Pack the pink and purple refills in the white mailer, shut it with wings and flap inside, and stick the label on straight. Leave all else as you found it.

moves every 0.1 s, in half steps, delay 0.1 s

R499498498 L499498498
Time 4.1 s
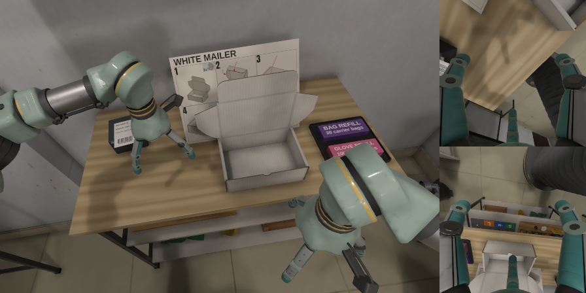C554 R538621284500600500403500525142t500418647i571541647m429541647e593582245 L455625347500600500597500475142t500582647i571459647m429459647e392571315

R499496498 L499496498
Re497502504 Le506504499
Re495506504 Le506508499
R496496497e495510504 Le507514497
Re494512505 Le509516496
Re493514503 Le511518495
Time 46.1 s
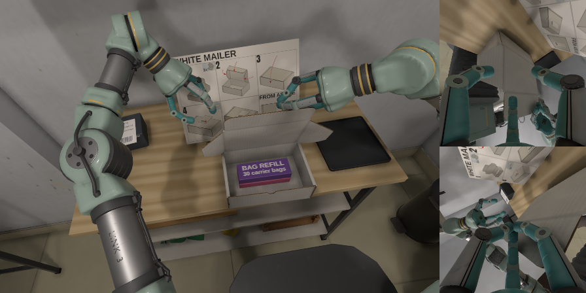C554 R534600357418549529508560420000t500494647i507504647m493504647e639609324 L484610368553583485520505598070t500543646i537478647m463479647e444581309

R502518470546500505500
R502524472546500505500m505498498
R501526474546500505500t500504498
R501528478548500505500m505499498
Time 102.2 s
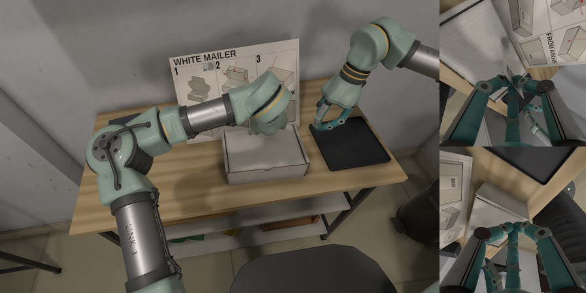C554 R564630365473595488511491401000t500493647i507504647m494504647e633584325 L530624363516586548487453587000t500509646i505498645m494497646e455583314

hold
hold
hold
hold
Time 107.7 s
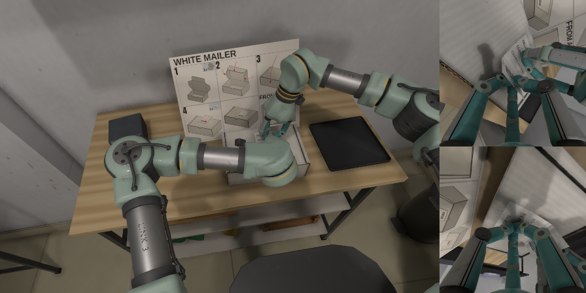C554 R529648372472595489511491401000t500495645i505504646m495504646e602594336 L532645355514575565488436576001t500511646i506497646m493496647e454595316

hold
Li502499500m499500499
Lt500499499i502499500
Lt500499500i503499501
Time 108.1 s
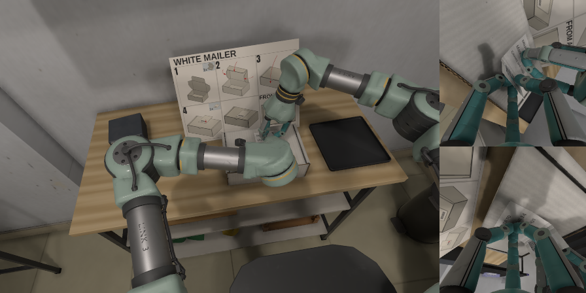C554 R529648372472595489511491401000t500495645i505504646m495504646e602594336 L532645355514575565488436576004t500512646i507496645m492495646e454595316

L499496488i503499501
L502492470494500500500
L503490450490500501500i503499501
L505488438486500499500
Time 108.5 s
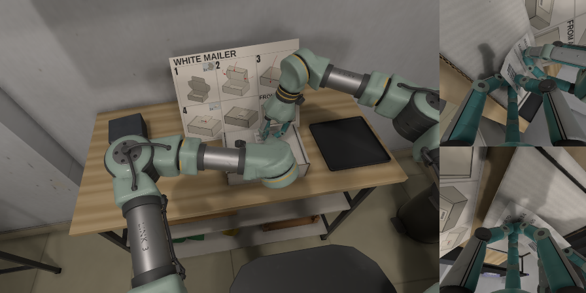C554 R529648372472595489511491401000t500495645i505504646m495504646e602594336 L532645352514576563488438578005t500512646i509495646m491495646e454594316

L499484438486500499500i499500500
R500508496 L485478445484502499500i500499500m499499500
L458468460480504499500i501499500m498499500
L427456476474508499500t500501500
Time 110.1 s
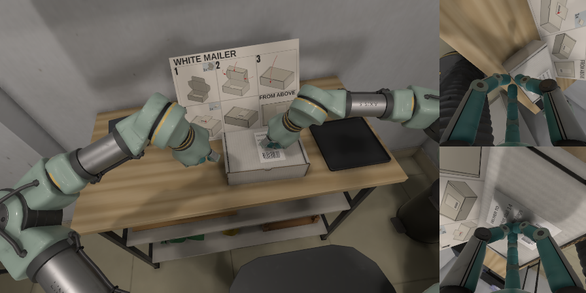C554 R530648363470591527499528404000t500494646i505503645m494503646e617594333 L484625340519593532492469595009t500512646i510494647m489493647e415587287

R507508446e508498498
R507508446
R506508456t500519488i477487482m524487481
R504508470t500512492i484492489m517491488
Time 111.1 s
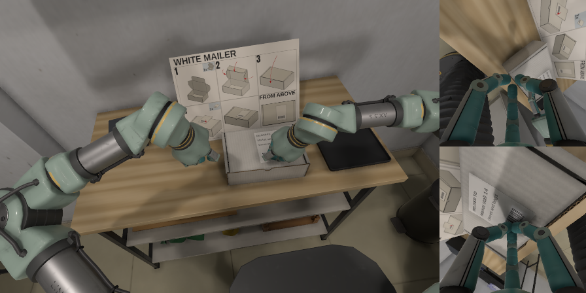C554 R531649354470591528499529404000t500491646i505502645m493502646e619593333 L484625340518593532492469595009t500512646i510494647m489493647e415587287

Ri498502499
Ri498502500 L504498498
hold
Rt500503499i498502500
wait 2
R512482491498500498500t500499499i501504501m501501499 L502494498t500508500i508496500m493496500
R523458487494500498500t500486501i513511503m489508502 L502490500t500517500i515492500m485492500
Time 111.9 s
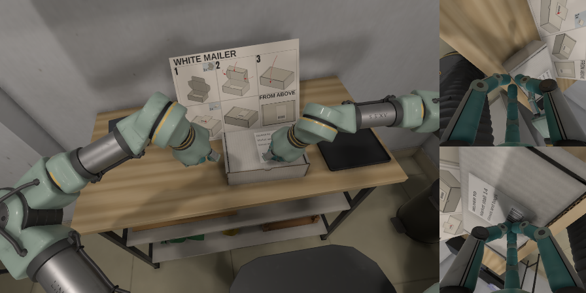C554 R531649353470591528499529404000t500491646i505503645m492503646e619593333 L485625340518593532492469595011t500514646i512493647m488493647e415587287

R553438487492498498500t500474501i525518503m477515502 L502486498t500523500i521488500m479488500
R584430489490498499500t500472500i527516501m474515501 L502484498t500518500
R612432494490496499500i519510499m482511499 L504484498
R626436495490496499500i509504499 L504484498
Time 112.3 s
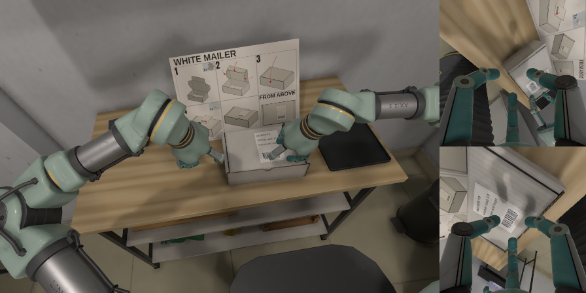C554 R542639352471593523500524403058t500462646i531520647m469518647e629588328 L484623340518593532492469595057t500537646i531482647m469482647e416586287

R630438497490496501500t500498500m497502499 L504486498
R630440499488496499500i500499500 L502488498
R628442499488498499500t500501500 L500490498
R622446497488498499500m501500500
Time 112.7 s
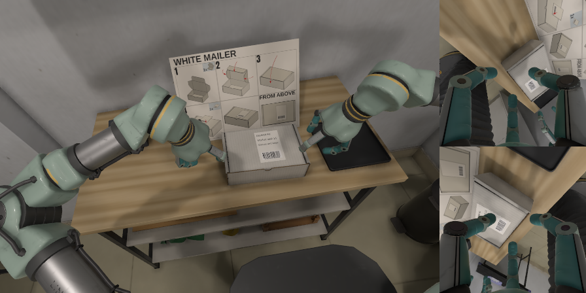C554 R563629352470594517502518402063t500460646i534521647m466520646e646585318 L485621340518593532492469595059t500538646i533481647m467481647e416585287

R604452496492498498500t500501500
R580462498494498498500i500499500
R548476497496498498500t500501500i499499500m501499500
R524488499
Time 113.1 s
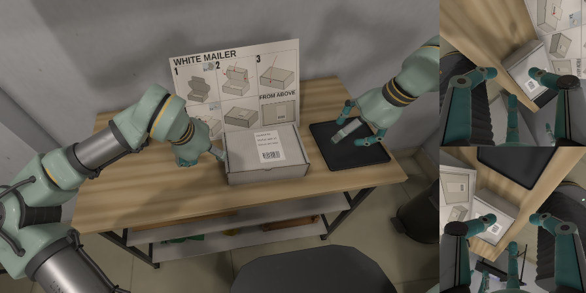C554 R578623351470595513503514401062t500461646i533520647m467520646e655583310 L485621340518593532492469595060t500538646i533481647m467481647e416584287

hold
hold
hold
hold
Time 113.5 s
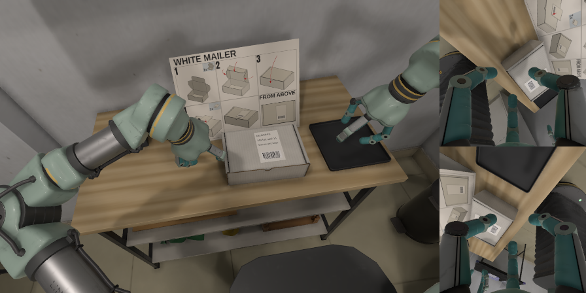C554 R579623351471595512504514401060t500462646i533519647m467519646e655583309 L485621341518593532492469595060t500538646i533481647m467481647e416584287

hold
hold
hold
hold
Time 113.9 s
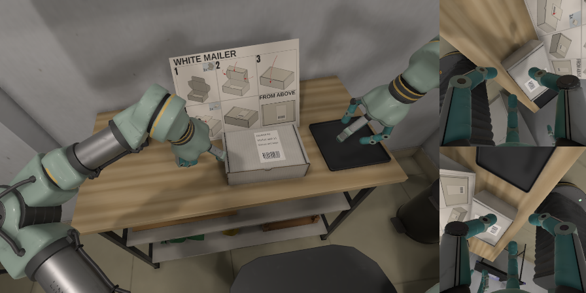C554 R579623351471595512504514401060t500462646i533519647m467519646e655583309 L485621340518593532492469595060t500538646i533481647m467481647e416584287

hold
hold
hold
hold
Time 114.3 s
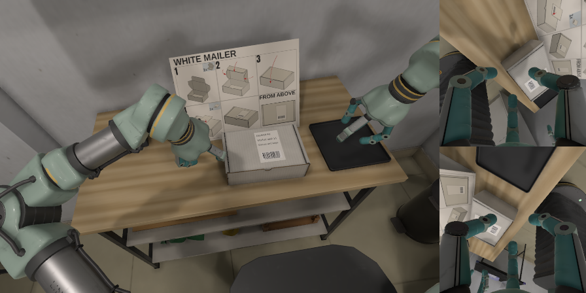C554 R579623351471595512504514401060t500462646i533519647m467519646e655583309 L485621341518593532492469595060t500538646i533481647m467481647e416584287

done
